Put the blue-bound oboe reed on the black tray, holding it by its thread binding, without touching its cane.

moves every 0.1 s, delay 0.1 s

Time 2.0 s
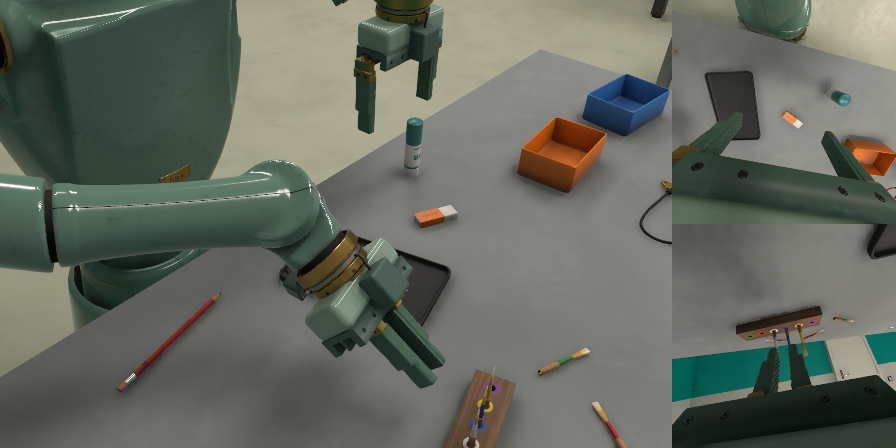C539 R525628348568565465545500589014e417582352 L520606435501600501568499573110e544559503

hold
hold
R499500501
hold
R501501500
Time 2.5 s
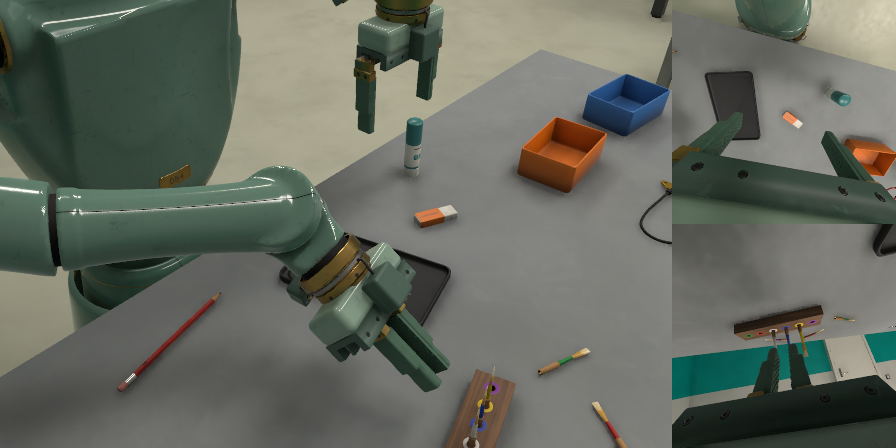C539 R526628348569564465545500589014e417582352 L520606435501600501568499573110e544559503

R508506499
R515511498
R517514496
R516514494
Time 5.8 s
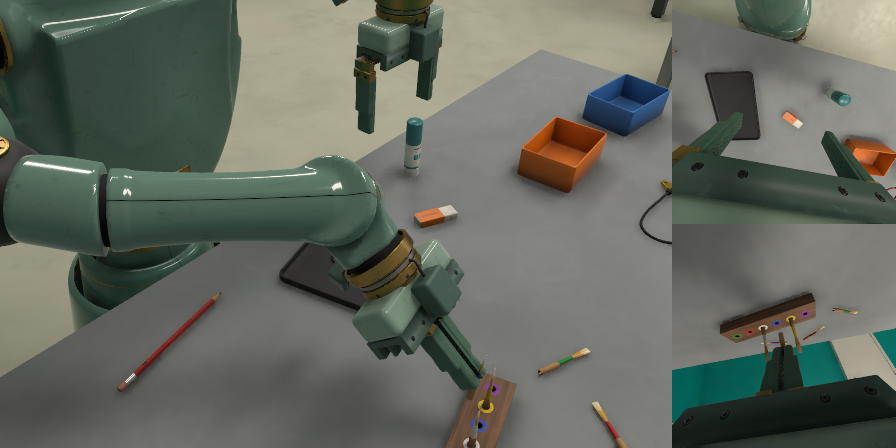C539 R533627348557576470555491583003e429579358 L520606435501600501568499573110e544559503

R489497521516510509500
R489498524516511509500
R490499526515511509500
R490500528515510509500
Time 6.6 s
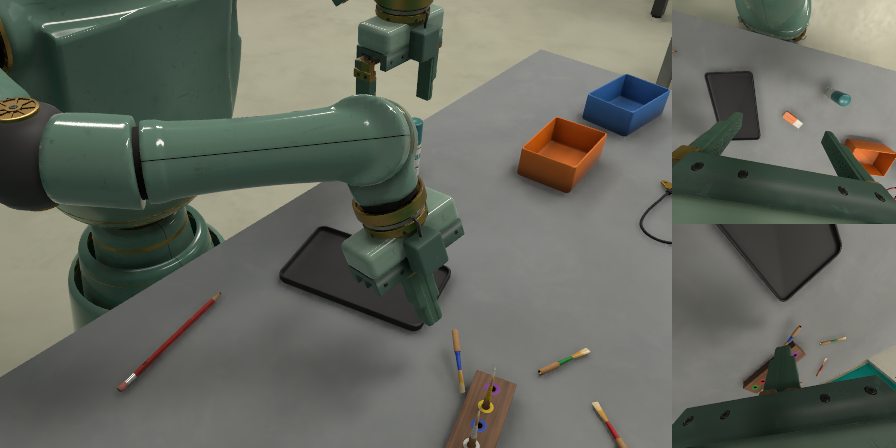C539 R525627370530595496580477555000e436575363 L520606435501600501568499573110e544559503

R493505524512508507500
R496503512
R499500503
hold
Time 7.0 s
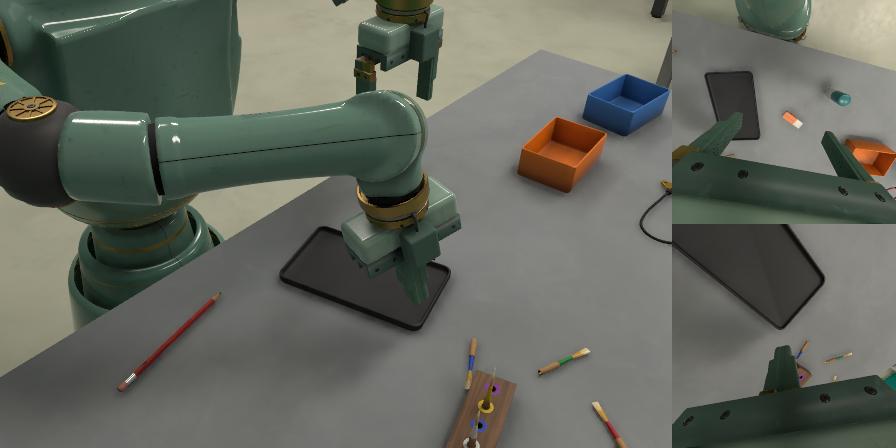C539 R523629376524597504585477547000e438576365 L520606435501600501568499573110e544559503

R499499500500500500540 L500500500500500500460
R492497493500500500540 L504503490499503500460
R482493484500500500540 L508507476497507499460
R473489477500500500540 L512512462495511498460
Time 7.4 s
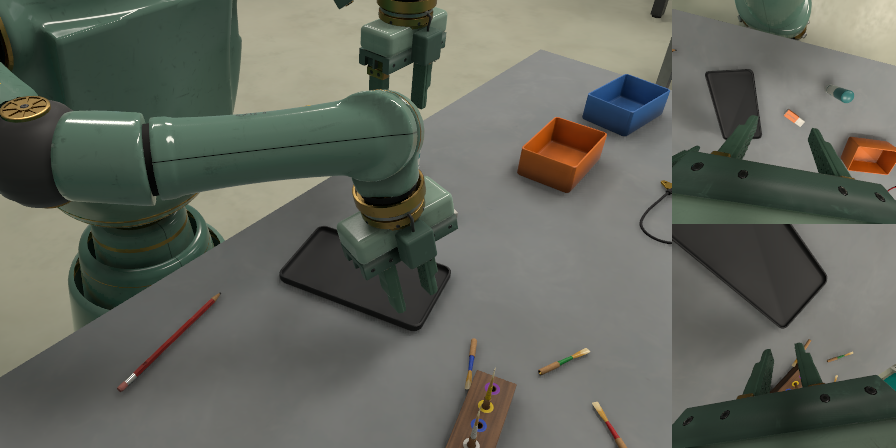C539 R520627374524597504585477547040e434575362 L522608430501600499571500570065e544561500

R466487474500500500540 L515515454493514498460
R462486475500500500540 L518517451492516498486
R460486477500500500530 L518518450492517498500
R459486480 L517518451491517497500
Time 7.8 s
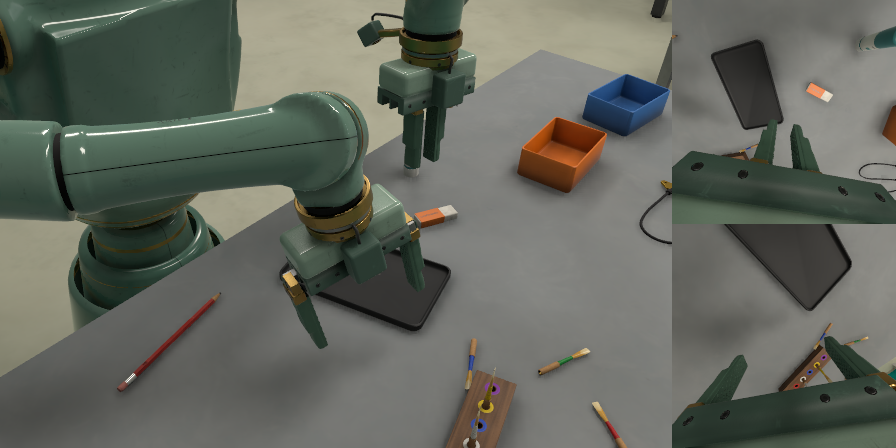C539 R505622363524597504585477547110e419572352 L529615411502600490585504552020e542571487

R457486481 L516518452490517497500
R456486484501500501500 L515518456490518497500
R456487486 L513518459491518497500
R459488489 L512517462491518497500
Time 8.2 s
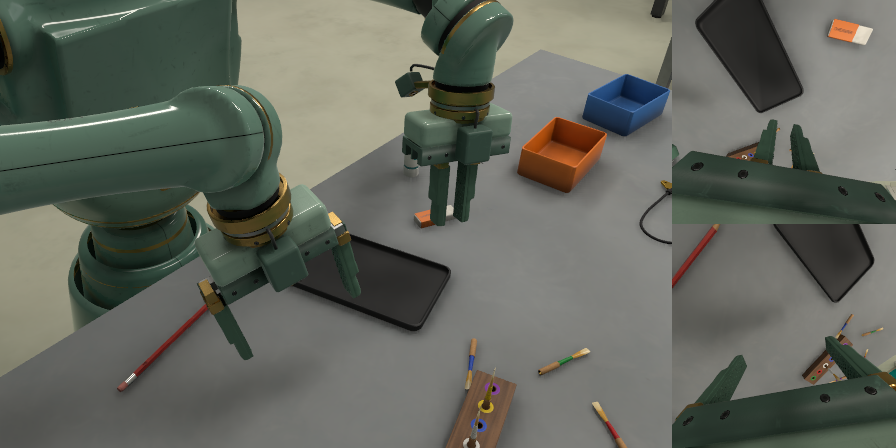C539 R487617356524597504585477547110e402569346 L535623392500598479596506529020e537582476

R462490492 L510516465491517497500
R470492495 L509516468490517497500
R477494496 L508516471490518497500
R487496498 L507515475491518497500
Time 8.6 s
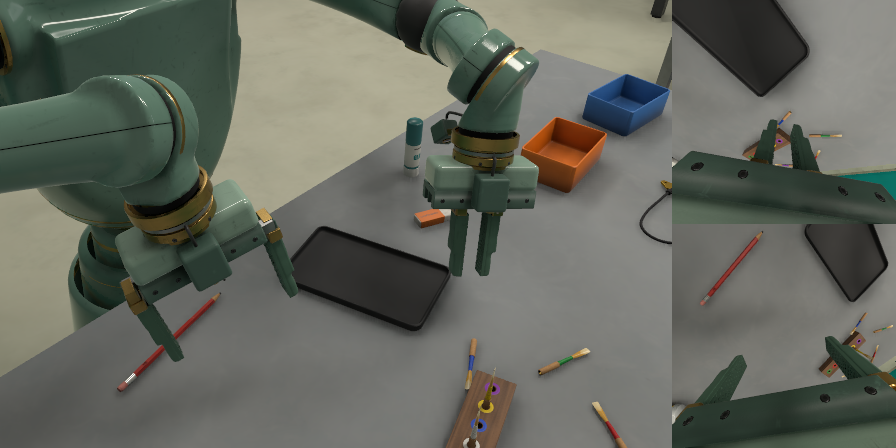C539 R475614353524597504585477547110e389568345 L538630379496595468600506503020e531588468

L505514478491517497500
R499499501 L503513482491516497500
L502512486492514497500
L501511489494510498500
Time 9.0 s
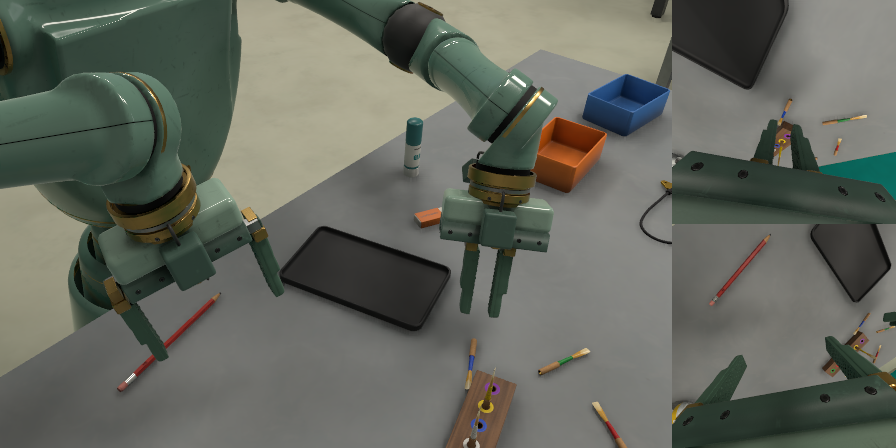C539 R473613353524597504585477547110e388567345 L540636371490591460598501479020e527592463

L499510491496506499500
L499507495
L499503498
L500500500
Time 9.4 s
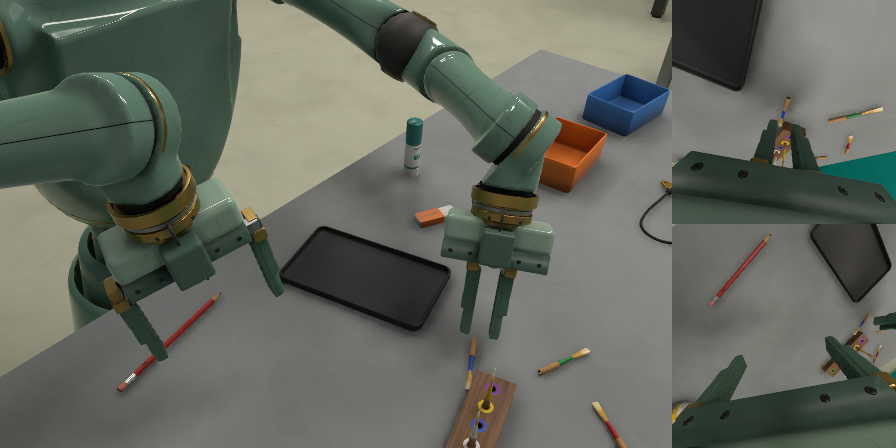C539 R473613353524597504585477547110e388567345 L540639369488590458596500474020e525594462

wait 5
L500498501
hold
hold
hold
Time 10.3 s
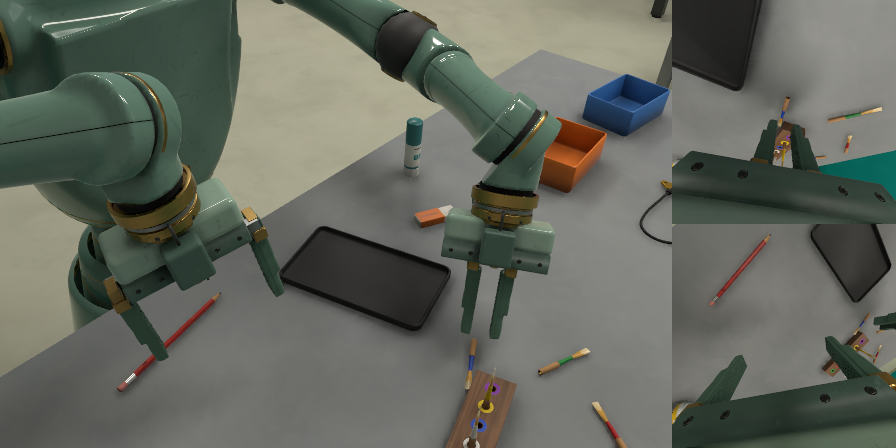C539 R473613353524597504585477547110e388567345 L540639369489590458597500474020e525594462

L497506497
L495512494500501500500
L495515492
L496514492
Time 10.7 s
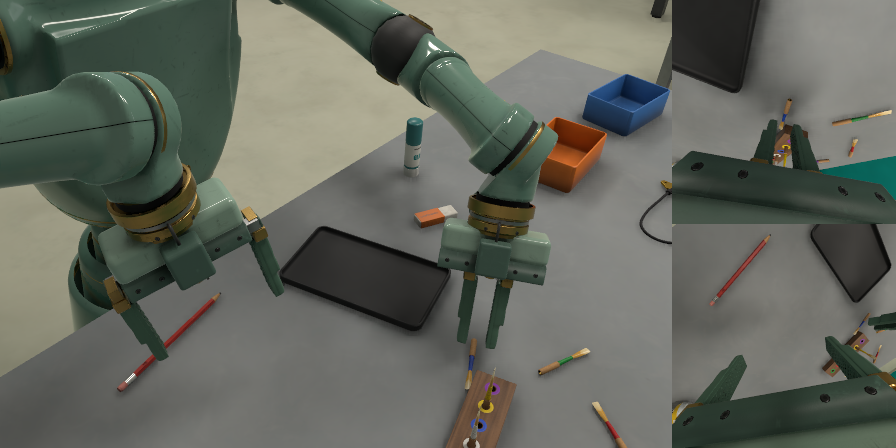C539 R473613353524597504585477547110e388567345 L538643367488590458596500473020e522595459

L497512494
L498509496
L499506498
L499504500
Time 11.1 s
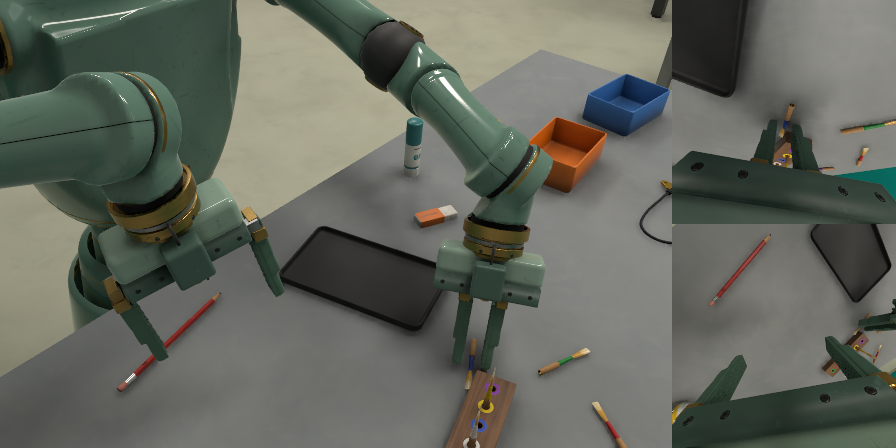C539 R473613353524597504585477547110e388567345 L538648365488590458596500473020e519595456

hold
hold
L500500500500500500480
hold
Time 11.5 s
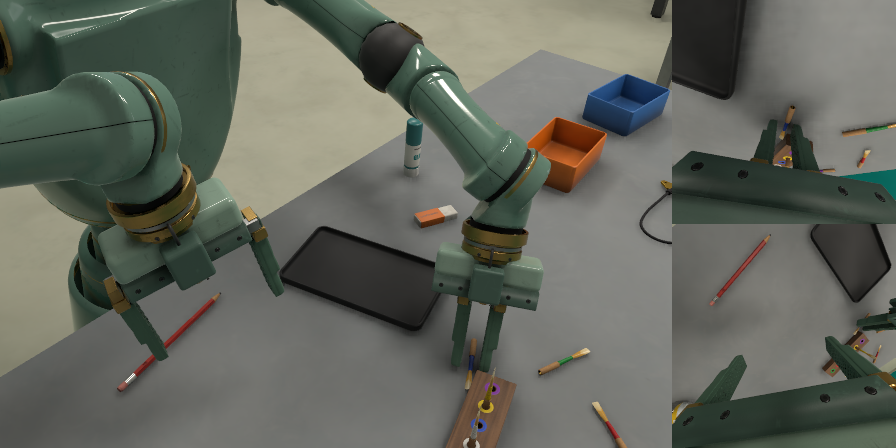C539 R473613353524597504585477547110e388567345 L538648365488590458596500473009e519595456

hold
hold
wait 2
L497494504
L494487508
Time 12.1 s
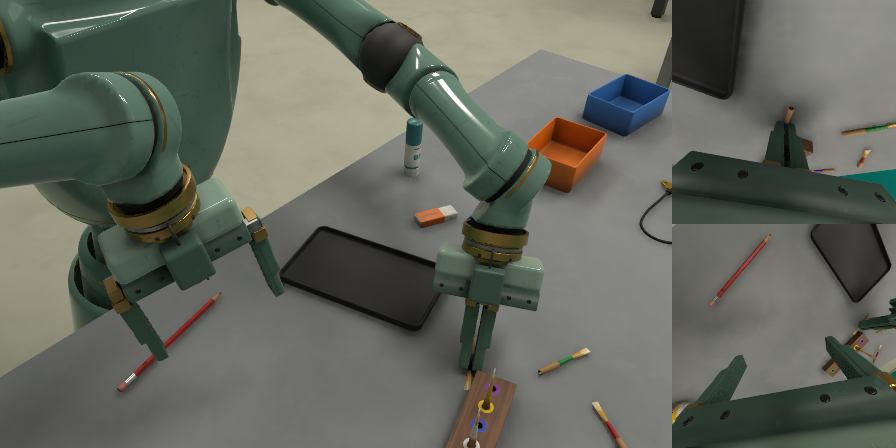C539 R473613353524597504585477547110e388567345 L537648365488590458596500473004e520596457

L489481514
L484479519
L480479526
L477481531
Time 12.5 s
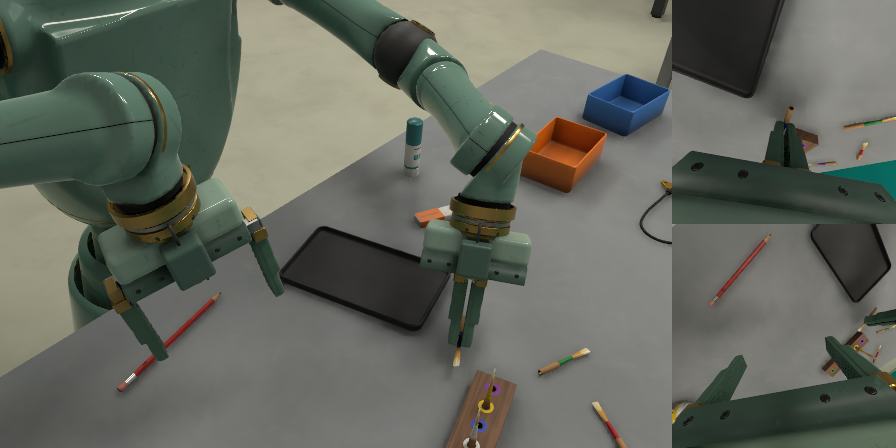C539 R473613353524597504585477547110e388567345 L533641371489590457596499473004e528598468

L474486534500501501500
L473490535499501501500
L473495536
L473500536499500501500
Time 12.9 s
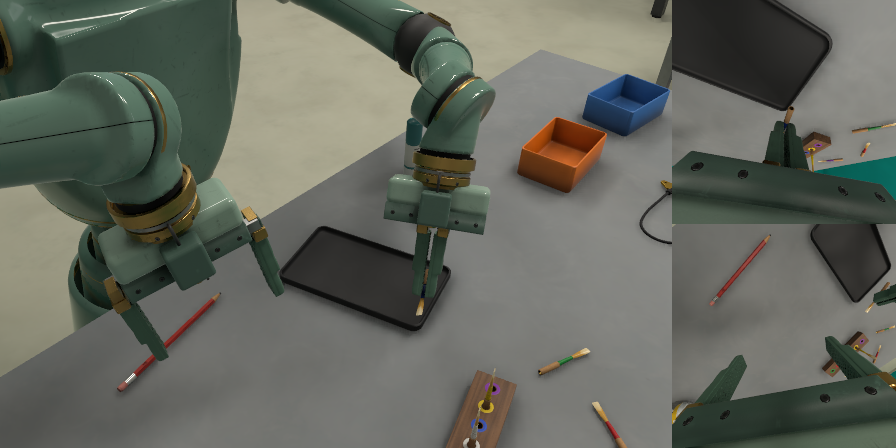C539 R473613353524597504585477547110e388567345 L522635385489589455596499473004e535601482

L474507534
L476514531499501502500
L483519522499501501500
L490520513499500501500
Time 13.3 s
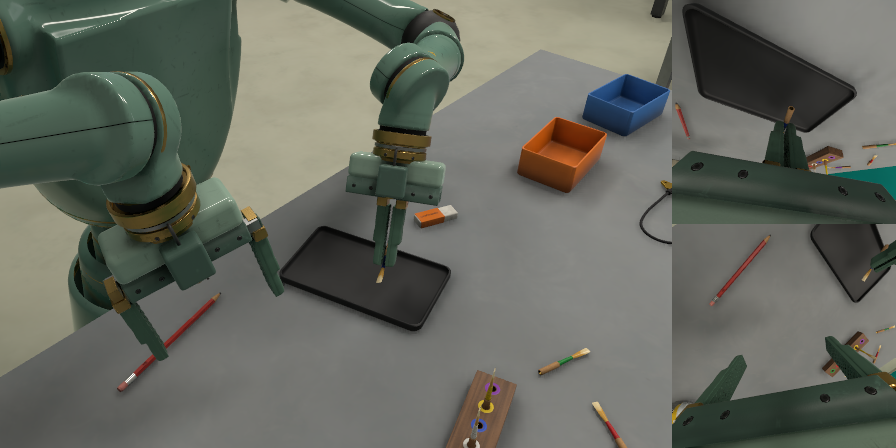C539 R473613353524597504585477547110e388567345 L513639398487588454596500473004e537606493

L496513506
hold
L500500501
hold
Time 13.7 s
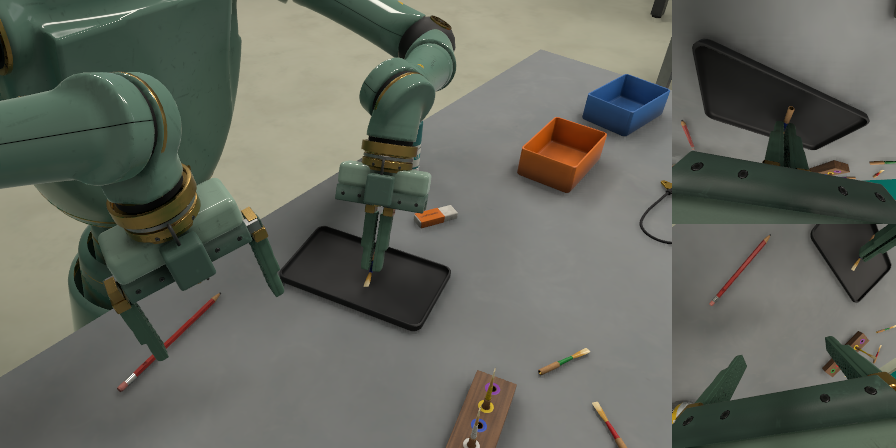C539 R473613353524597504585477547110e388567345 L511644400487587453596500473004e536608495

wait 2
L499500500
L500502500
L500505500
L500505500
L499504500
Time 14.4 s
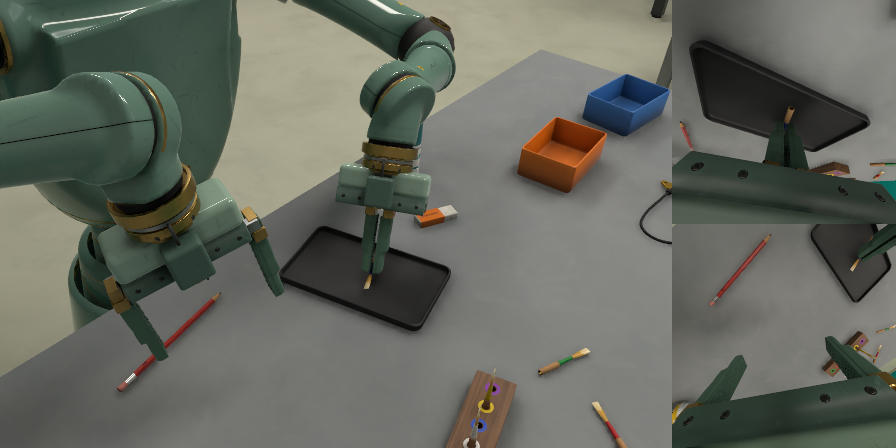C539 R473613353524597504585477547110e388567345 L511645400487588453596500473004e536609495

L499504500
L500505500
L500505501
L500499501
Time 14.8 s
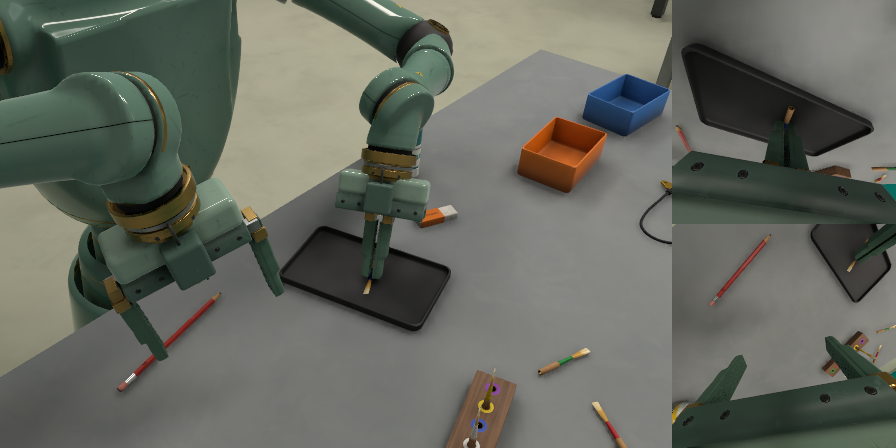C539 R473613353524597504585477547110e388567345 L511647400487587453596500473004e535610496

hold
hold
hold
hold
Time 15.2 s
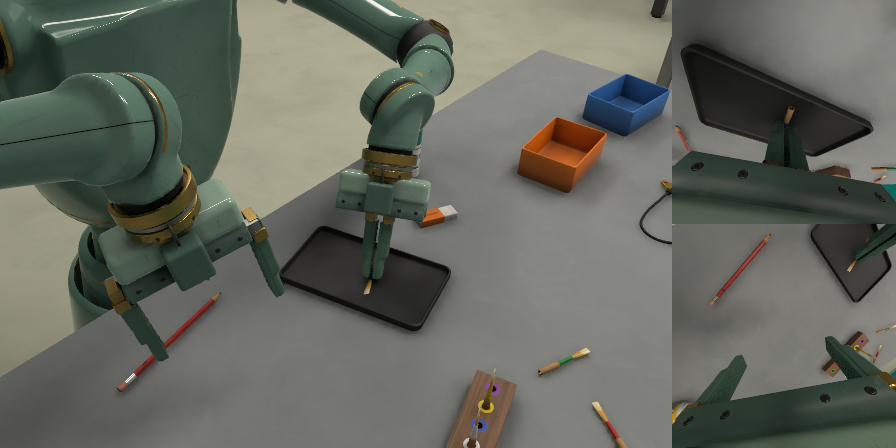C539 R473613353524597504585477547110e388567345 L511647400487588453596500473004e535610496

hold
L500500500500500500526
hold
hold
hold
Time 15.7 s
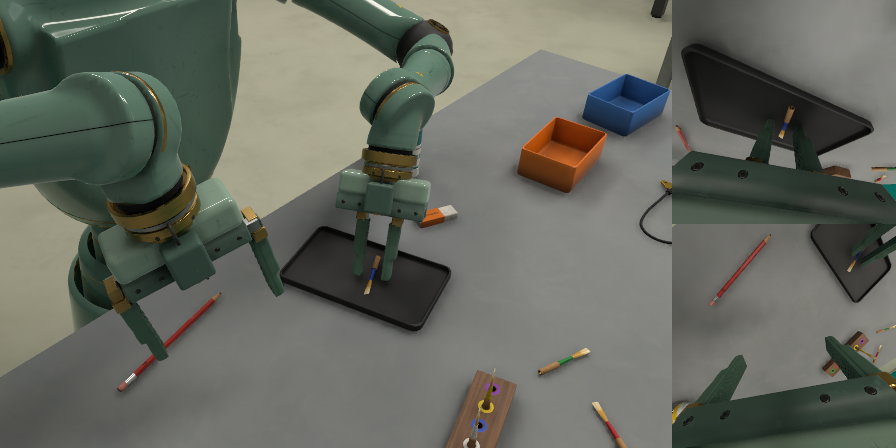C539 R473613353524597504585477547110e388567345 L511647400487588453596500473030e535610496

L500499501
L500492502503500499500
L499482502506500498500
L499469502512501497500
L499459504516501496500
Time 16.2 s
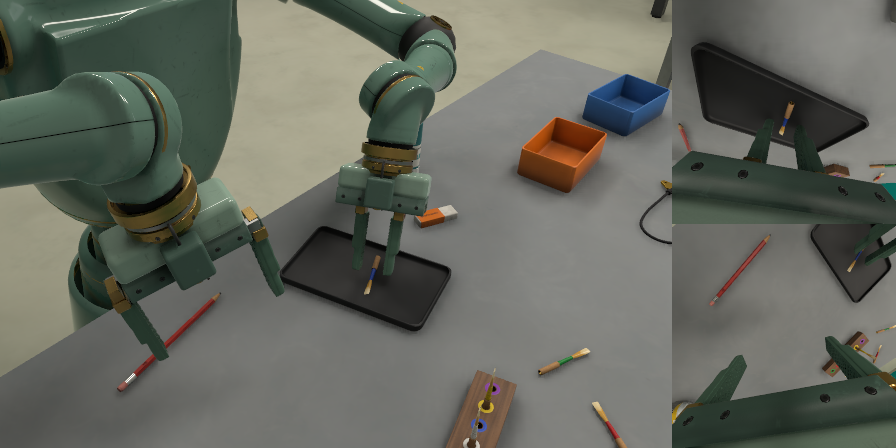C539 R473613353524597504585477547110e388567345 L511642401489590458596500473030e537603491

L500454505517500495500
L500456505516500495500
L500470503511500497500
L500487501
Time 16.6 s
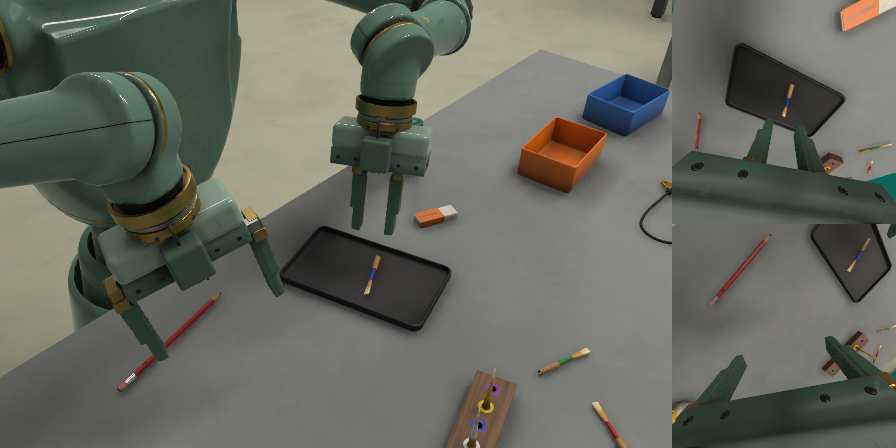C539 R473613353524597504585477547110e388567345 L512625402495598479596499473030e538584480

L500498501502500500500
hold
hold
hold
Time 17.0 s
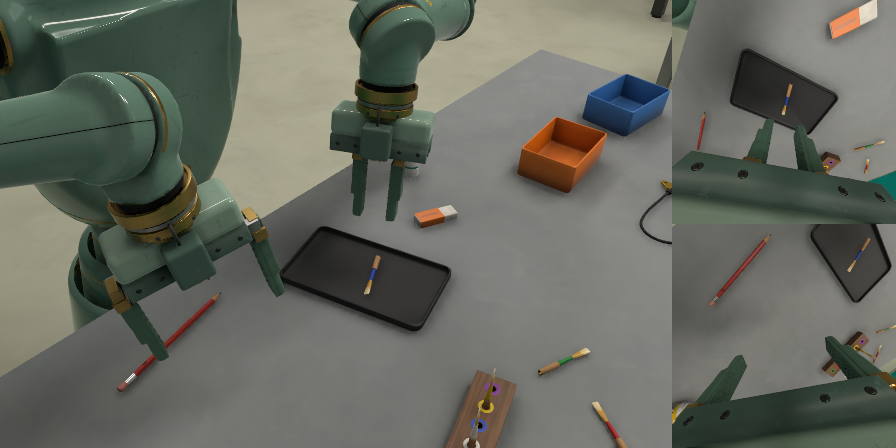C539 R473613353524597504585477547110e388567345 L512623402495598482596500473030e538583479

hold
hold
hold
hold
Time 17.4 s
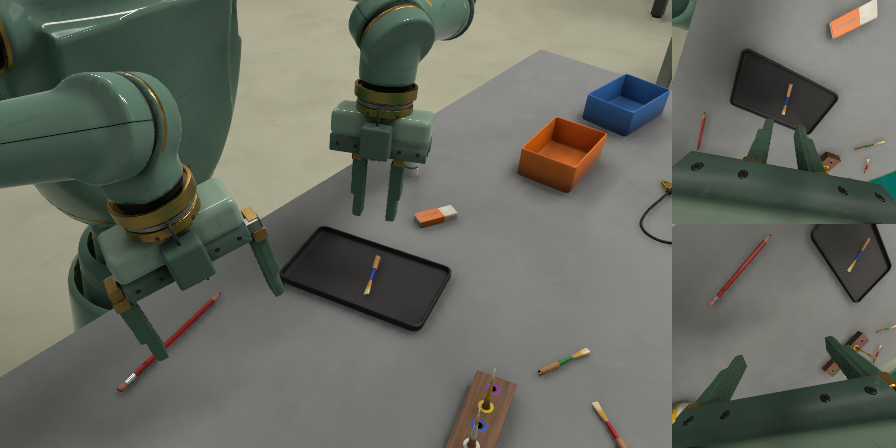C539 R473613353524597504585477547110e388567345 L512623402495598482596500473030e538583479

hold
hold
hold
hold
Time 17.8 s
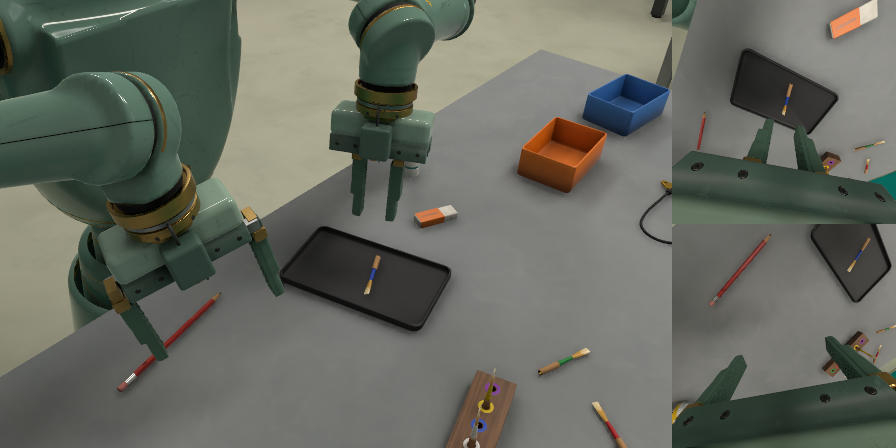C539 R473613353524597504585477547110e388567345 L512623402495598482596500473030e538583479

done
